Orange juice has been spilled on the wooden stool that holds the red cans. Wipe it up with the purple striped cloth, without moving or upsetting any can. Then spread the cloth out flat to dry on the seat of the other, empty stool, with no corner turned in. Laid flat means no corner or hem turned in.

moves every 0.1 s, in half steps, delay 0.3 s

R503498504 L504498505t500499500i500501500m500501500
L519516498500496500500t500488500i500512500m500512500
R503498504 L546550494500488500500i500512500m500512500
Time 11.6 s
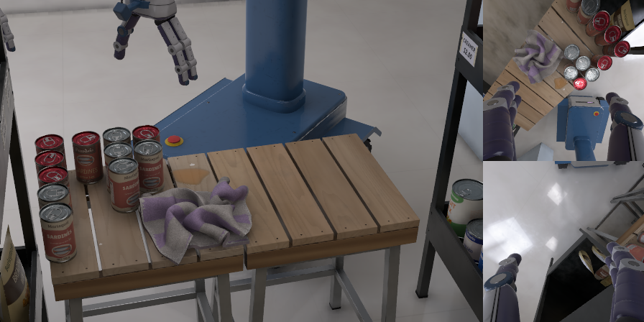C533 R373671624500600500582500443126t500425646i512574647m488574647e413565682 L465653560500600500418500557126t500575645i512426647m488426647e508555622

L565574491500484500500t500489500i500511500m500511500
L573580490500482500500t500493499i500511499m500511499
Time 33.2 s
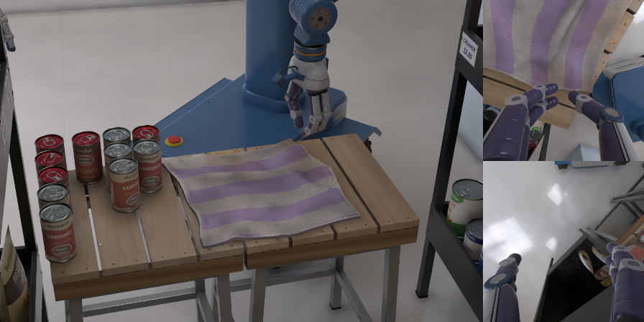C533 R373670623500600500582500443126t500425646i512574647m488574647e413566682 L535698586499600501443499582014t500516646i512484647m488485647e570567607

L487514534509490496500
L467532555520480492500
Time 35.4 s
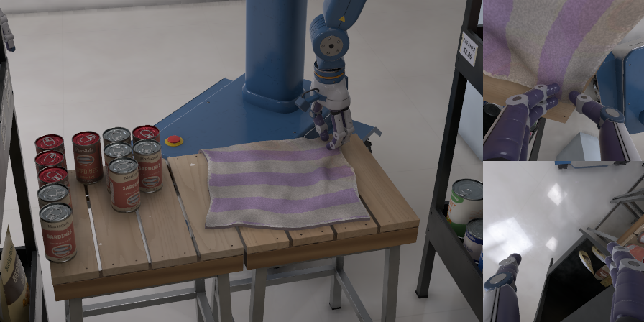C533 R372671624500600500582500443126t500425646i512574647m488574647e413566682 L550715602507599508444497583013t500516645i512487646m488485647e569579603

L511426443497478487500i500499500
L508432423495470493500i500504498
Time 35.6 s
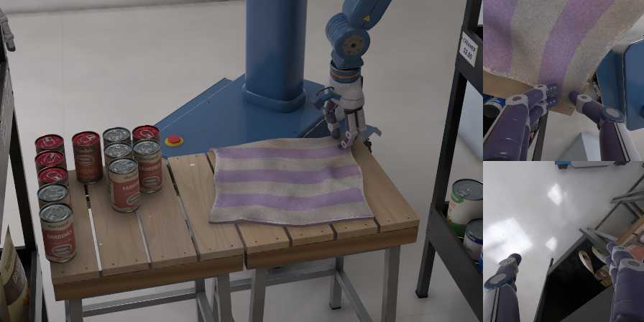C533 R372670624500600500582500443126t500425646i512574647m488574647e413566682 L556714603504599510446494584014t500516646i512484647m488485647e585582609

L509442403493464501500i500506498
L508456392491460509500
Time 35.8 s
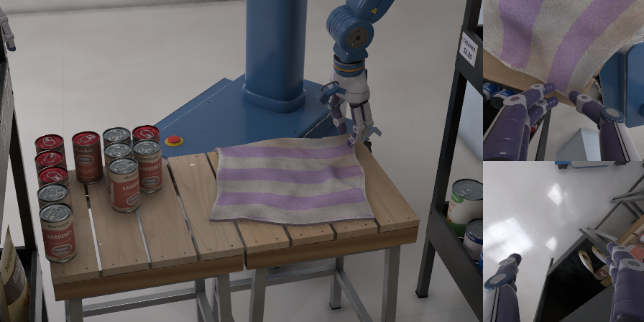C533 R372670623500600500582500443126t500425646i512574647m488574647e413566682 L557708598509599509441498581017t500516646i512479649m488485647e592581613

L507470385488458510500
L505482386489458508500
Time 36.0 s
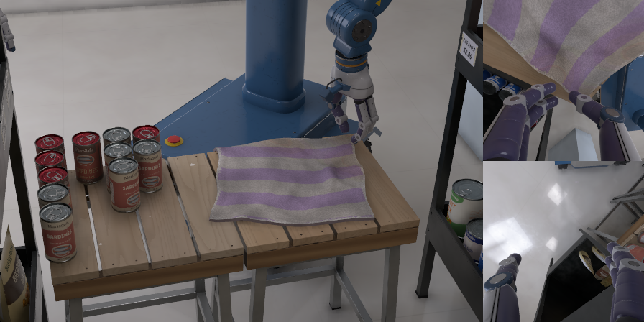C533 R372670624500600500582500443126t500425646i512574647m488574647e413565682 L557700584508599508429500571015t500516646i512483647m488485647e592577614

L502492409493466505500
L503496428494472504500
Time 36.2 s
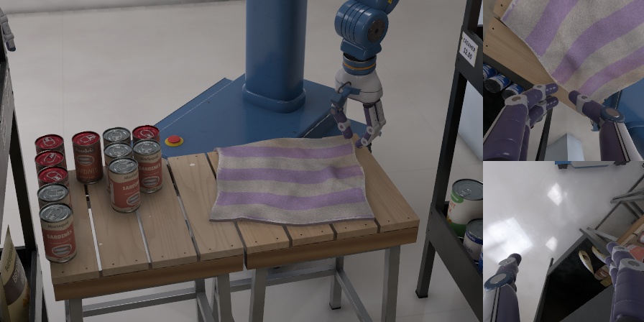C533 R372670623500600500582500443126t500425646i512574647m488574647e413565682 L557698574504600506421500562015t500516646i512484647m488485647e590576613

L505500442495478502500
L504500448496480500500
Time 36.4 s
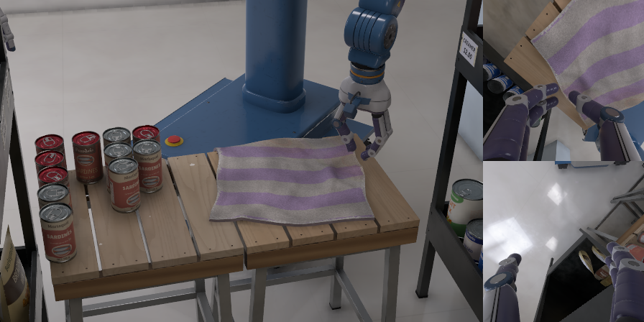C533 R372670623500600500582500443126t500425646i512574647m488574647e413565682 L557697562501600503413500550014t500516646i512485647m488485647e582574609

L502498470497486501500
hold
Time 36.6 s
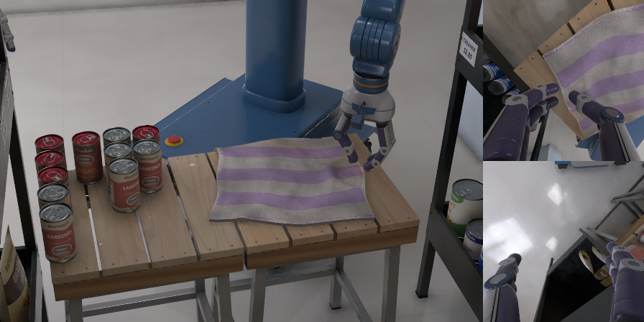C533 R372671623500600500582500443126t500425646i512574647m488574647e413565682 L557697554500600502409500541014t500516646i512485647m488485647e575575606

hold
L507494508
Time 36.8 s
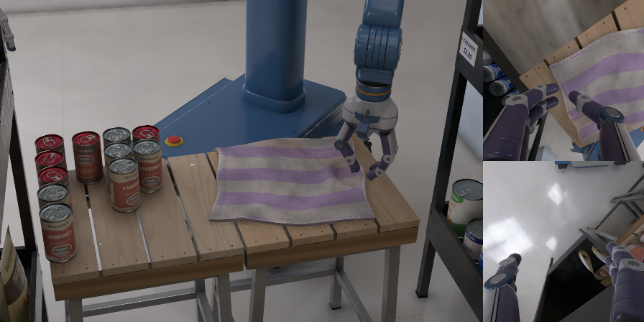C533 R372671623500600500582500443126t500425646i512574647m488574647e413565682 L557698548500600501406500535014t500516646i512485647m488485647e568578603

L505498507
L503518504
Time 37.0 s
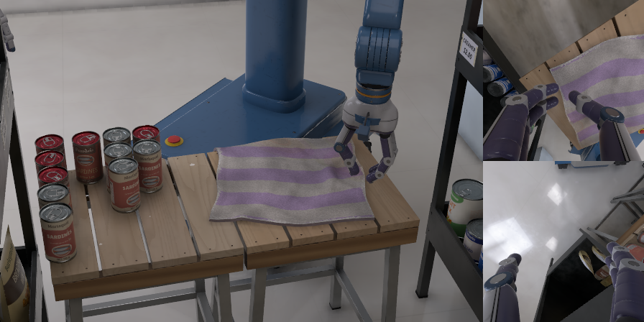C533 R372671623500600500582500443126t500425646i512574647m488574647e413565682 L557698548500600501406499534014t500516646i512485647m488485647e568578603

L500540500
L496550498
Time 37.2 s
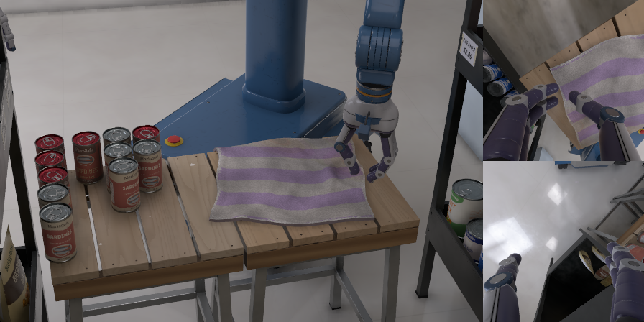C533 R372670623500600500582500443126t500425646i512574647m488574647e413565682 L557698548499600500406499534014t500516646i512485647m488485647e569578603

L496548498
L496548498498500499500
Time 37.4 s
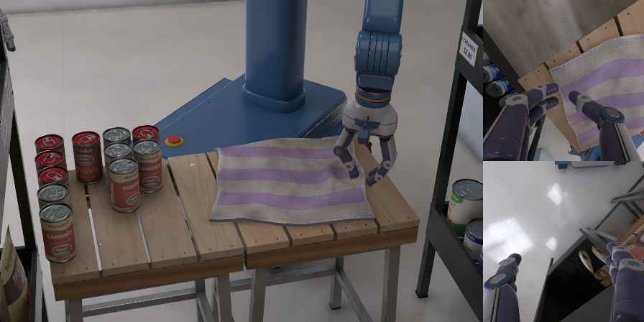C533 R372670624500600500582500443126t500425646i512574647m488574647e413565682 L557701547500600501406499534014t500516646i512485647m488485647e567580603

L500546500
L521526504498494499500
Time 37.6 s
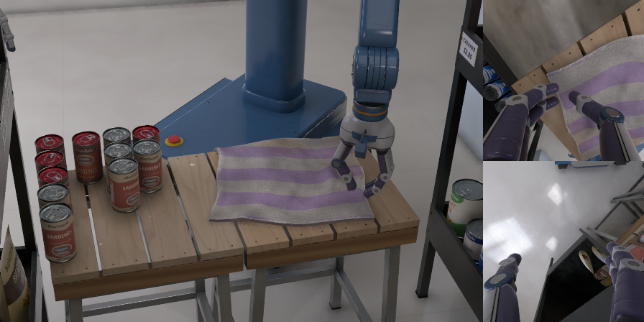C533 R372671623500600500582500443126t500425646i512574647m488574647e413565682 L556709546500600501406499534014t500516646i512485647m488485647e561587601

L543508508498490499500
L556502513500486500500t500499500
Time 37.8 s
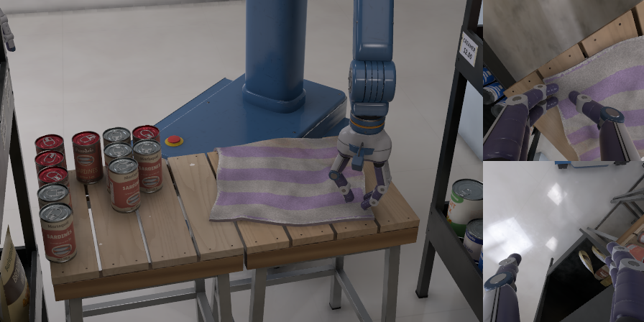C533 R372670623500600500582500443126t500425646i512574647m488574647e413565682 L555714546500600501406500534014t500516646i512485647m488485647e557593600

L561500513500486500500
L561500513500486500500i500497501m500498501
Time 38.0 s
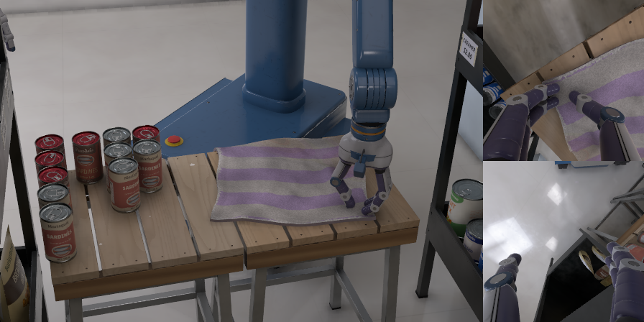C533 R372671624500600500582500443126t500425646i512574647m488574647e413565682 L557715546500600500405500532013t500517646i512487646m488486646e558593600

L556496513501488498500
L529472510i500496501m500497501
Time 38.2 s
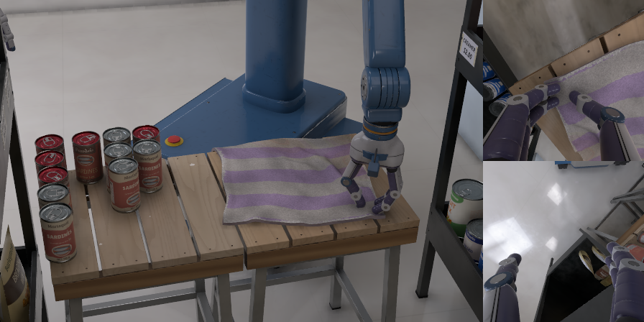C533 R372670624500600500582500443126t500425646i512574647m488574647e413565682 L564715547499600500404499527013t500517646i512487646m488487646e563594601

L494446504t500498500m500497501
L460432500499502497500t500499500i500498500
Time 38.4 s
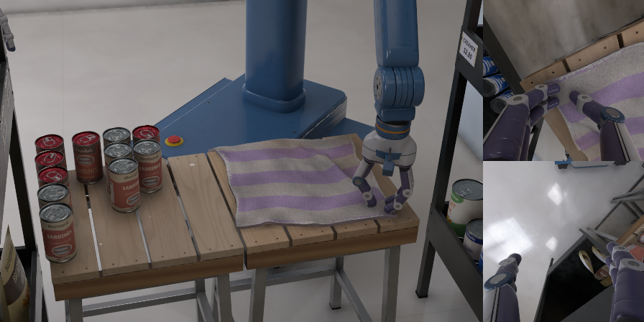C533 R372671624500600500582500443126t500425646i512574647m488574647e413566682 L568715547499600500403499523013t500517646i512487646m488487646e565594601

L436436498499504497500t500501500i500501500m500500499
L417448496501506498500t500501500m500501500
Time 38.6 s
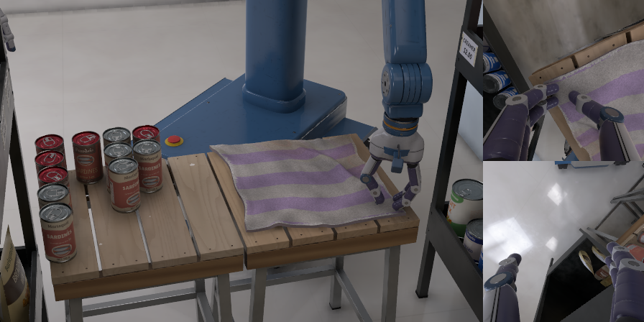C533 R372671623500600500582500443126t500425646i512574647m488574647e413566682 L569712548499600500402499522014t500516646i512485647m488485647e568592602

L403456491500506500500
L396464492500506500500
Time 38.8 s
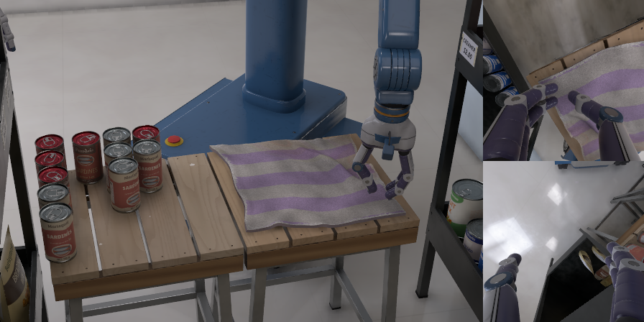C533 R372670624500600500582500443126t500425646i512574647m488574647e413566682 L564705547500600500403500523014t500515646i512484647m488484647e569586602

L398474493500506500500
L394486493500508500500
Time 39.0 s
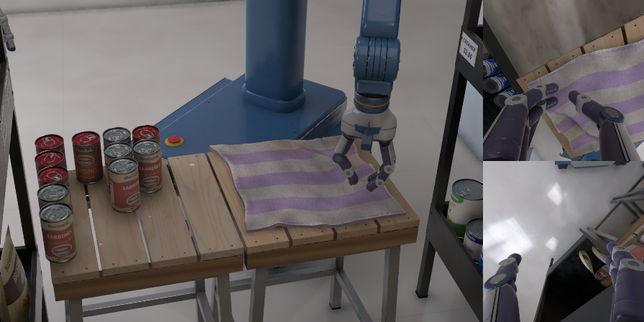C533 R372670623500600500582500443126t500425646i512574647m488574647e413565682 L554701545500600500403500525014t500516646i512485647m488485647e565582602

L393496490500508500500
L395500491500506500500
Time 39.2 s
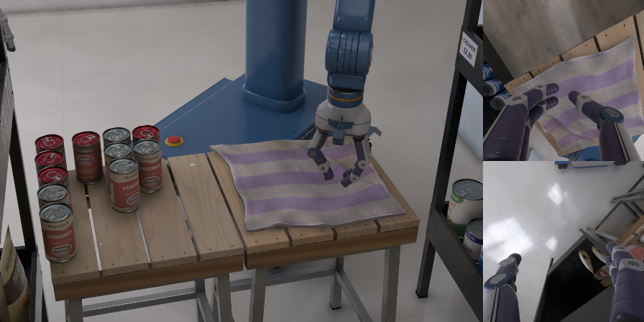C533 R372670623500600500582500443126t500425646i512574647m488574647e413565682 L542698544500600500404500528014t500516646i512485647m488485647e557579601

L398502493499506502500
L437500497
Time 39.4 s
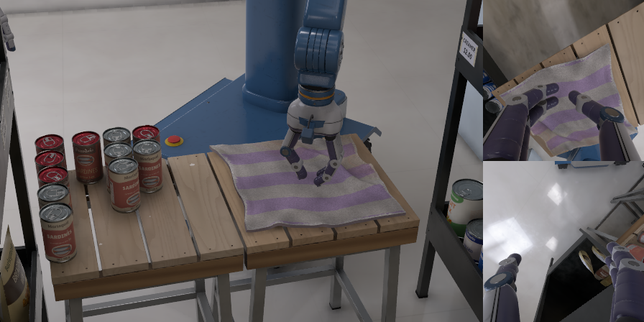C533 R372670623500600500582500443126t500425646i512574647m488574647e413565682 L530697542501600500405501531014t500516646i512485647m488485647e548579601

L483498503
L505496503499500502500
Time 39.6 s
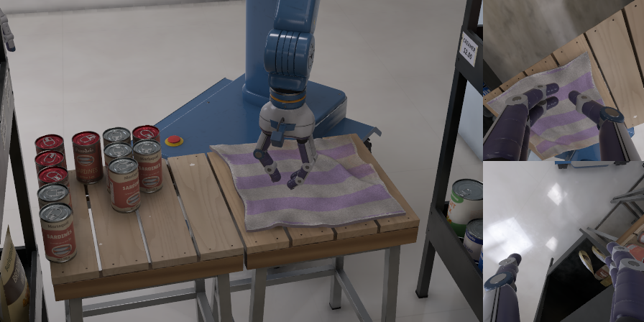C533 R372671623500600500582500443126t500425646i512574647m488574647e413565682 L518697541501600500406501533014t500516646i512485647m488485647e538582601

hold
hold
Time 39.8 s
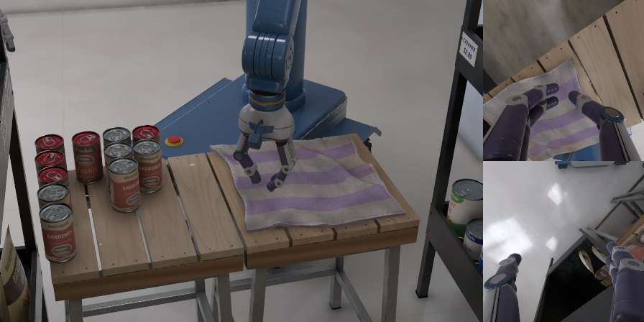C533 R372671623500600500582500443126t500425646i512574647m488574647e413565682 L512698540501600500406501534014t500516646i512485647m488485647e532585602

L504520505
L504542502
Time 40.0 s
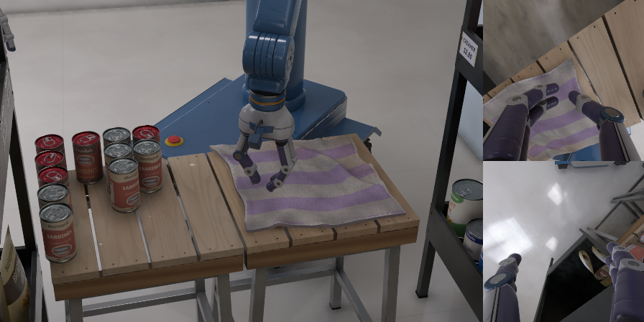C533 R372670623500600500582500443126t500425646i512574647m488574647e413565682 L513698540500600500406500534014t500516646i512485647m488485647e532585602

L504552502
L504550502
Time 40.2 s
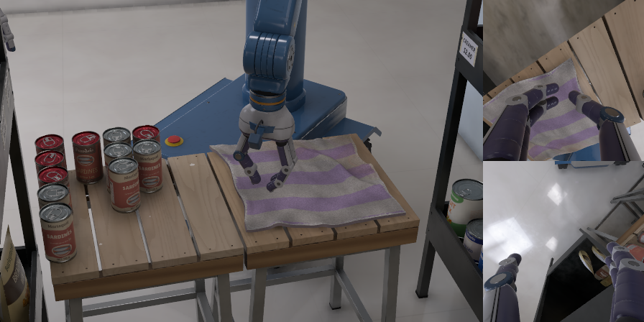C533 R372671623500600500582500443126t500425646i512574647m488574647e413565682 L513698540500600500406500534014t500516646i512485647m488485647e532585602

L503550504500500500500
L503544504
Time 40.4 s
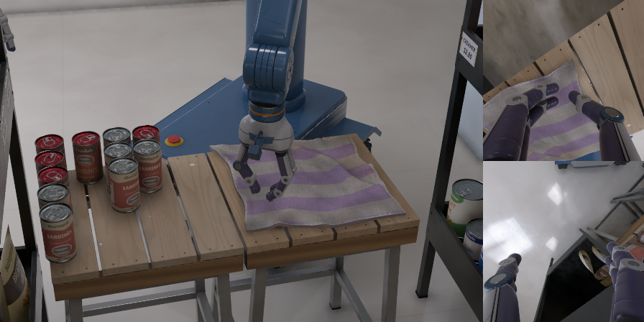C533 R372670623500600500582500443126t500425646i512574647m488574647e413565682 L513704539500600500406500534014t500516646i512485647m488485647e531590601

L505526498495494502500
L509502491488490501500
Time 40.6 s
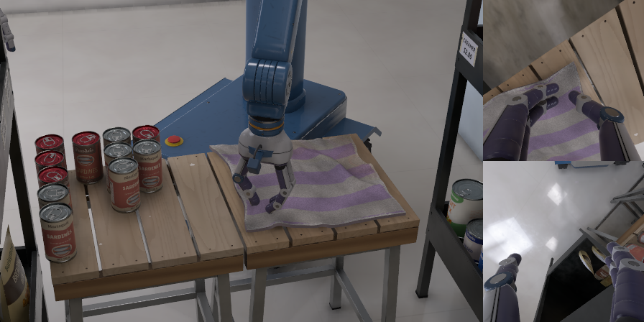C533 R372671623500600500582500443126t500425646i512574647m488574647e413565682 L512710539500600501406500534014t500516646i512485647m488485647e530597602

L512498486487488500500m500499500
L513492484487488500500
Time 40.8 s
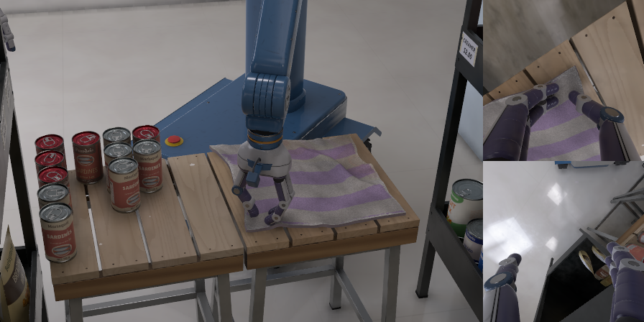C533 R372670623500600500582500443126t500425646i512574647m488574647e413565682 L512715538500600501406500534013t500516645i512486646m488486647e529606603

L514470494496492500500i500498500
L517444506504496500500t500506500i500492500m500492501
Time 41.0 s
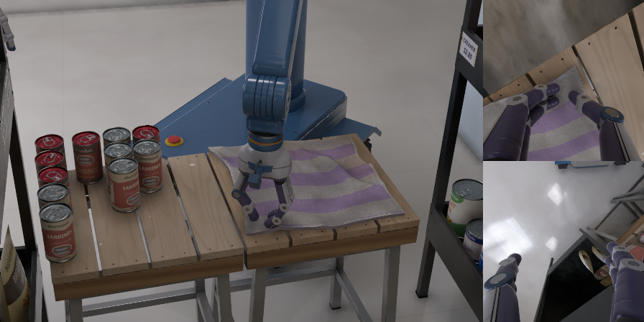C533 R372670624500600500582500443126t500425646i512574647m488574647e413565682 L512715535500600497405501530013t500516645i512486646m488486646e529608603

L520428517507498499500t500509500i500491500m500490500
L523424525505500498500t500507500i500493500m500493500
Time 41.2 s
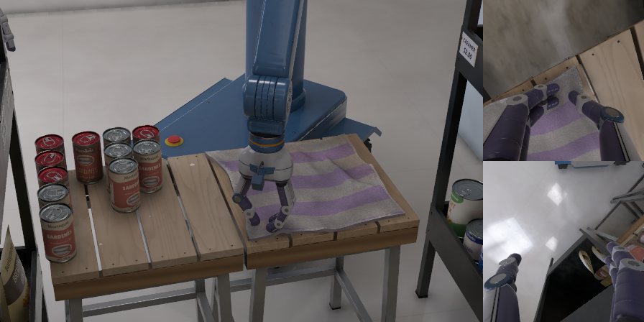C533 R372671623500600500582500443126t500425646i512574647m488574647e413565682 L513715532500600493404502526013t500516645i512486647m488486646e530608603

L527426530505500498500
L529432531507500499500
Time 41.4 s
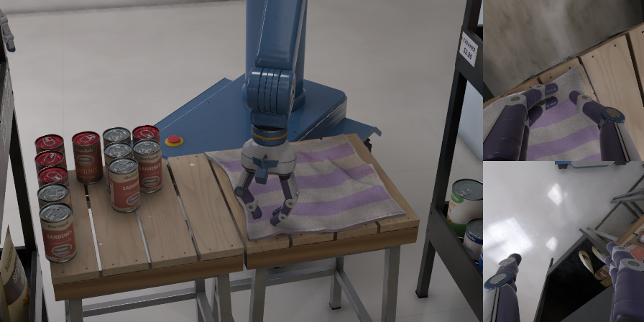C533 R372671623500600500582500443126t500425646i512574647m488574647e413566682 L514709532500600496403501526019t500519646i512482647m488482647e530604602

L522456523
L512480513
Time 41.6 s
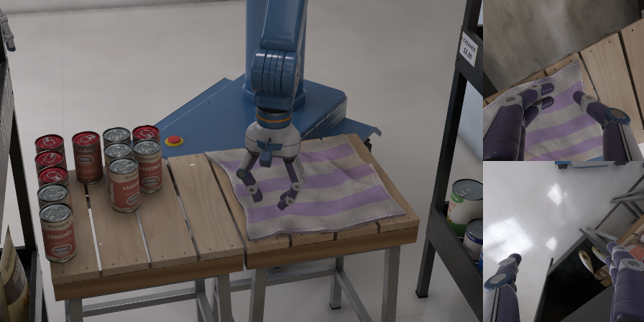C533 R372670623500600500582500443126t500425646i512574647m488574647e413565682 L516701534500600497403501526029t500524646i512478647m488478647e532595601

hold
hold
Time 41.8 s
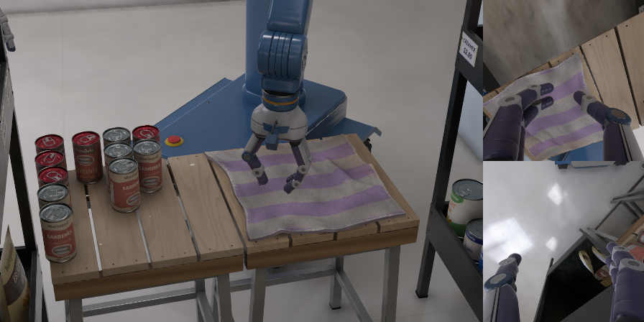C533 R372670624500600500582500443126t500425646i512574647m488574647e413566682 L518694537500600500404500526030t500524646i512477647m488477647e536583601

L541502543498512499500t500495500i500505500m500505500
L573508585498526499500
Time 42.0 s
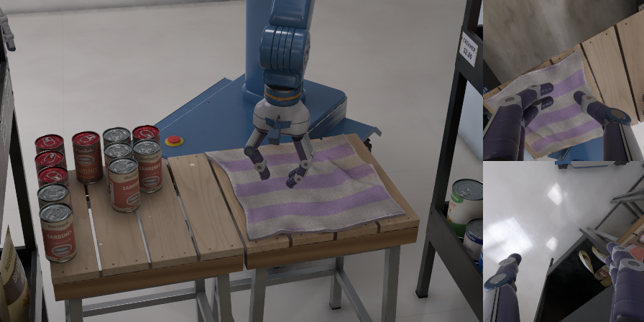C533 R372671623500600500582500443126t500425646i512574647m488574647e413565682 L518694538500600500404500526030t500524646i512477647m488477647e536583601

L589508606500532500500t500495500i500505500m500505500
L591508607501532498500t500495500i500505500m500505500
